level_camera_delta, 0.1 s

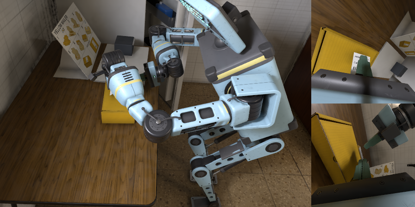R -55 685 948, -94 33 -11, -33 -94 -2, 0. L -154 694 910, -17 90 41, -29 -45 85, 0. Base. Camera 1577, 5 65 76, 100 -8 0

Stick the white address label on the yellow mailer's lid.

R499519501500500505500 L500503502499500499500 B500500500
